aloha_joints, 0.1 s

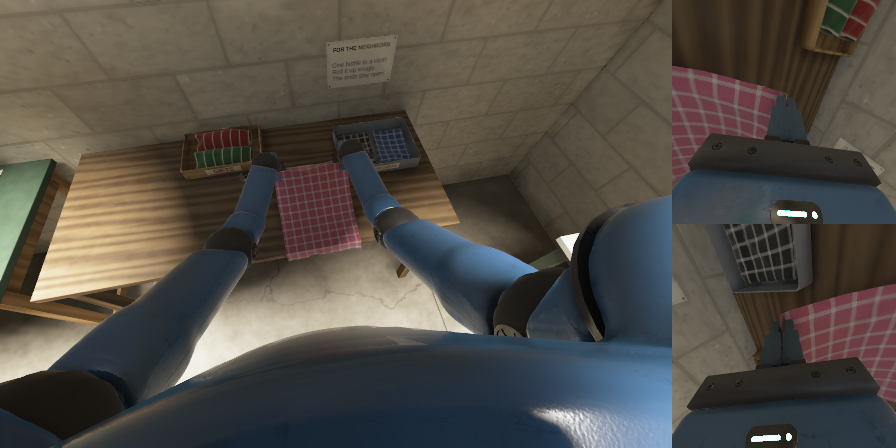R joints -5 38 45 -4 -45 -83, 775 -169 172, 62 0 -79, -79 0 -62, 6. L joints -13 41 38 -12 -43 -71, 773 87 171, 62 0 -79, 79 0 62, 2. Torso joints 845. Base. Camera 92 -13 932, 47 -9 -88, -19 -98 0
[-0.228, 0.718, 0.670, -0.211, -0.750, -1.234, 0.02, -0.085, 0.655, 0.794, -0.076, -0.790, -1.451, 0.06, 0.845, 0.000, 0.000, 0.000]

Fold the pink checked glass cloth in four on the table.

[-0.227, 0.724, 0.659, -0.211, -0.745, -1.233, 0.03, -0.084, 0.658, 0.785, -0.076, -0.786, -1.451, 0.05, 0.845, 0.000, 0.000, 0.000]
